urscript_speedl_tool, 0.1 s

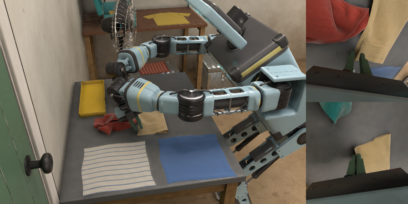R -108 769 1220, 35 94 7, 92 -35 15, 2. L -80 768 1030, 34 94 5, 93 -34 16, 16. Base. Camera 1554, -1 53 85, 100 2 0

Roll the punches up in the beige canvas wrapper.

speedl(in_tool([0.000, 0.000, 0.000, 0.00, 0.00, 0.00]), a=5) # right
rq_move(218) # right
speedl(in_tool([0.000, 0.000, 0.000, 0.00, 0.00, 0.00]), a=5) # left
rq_move(218) # left
set_base([0.000, 0.000, 0.00])
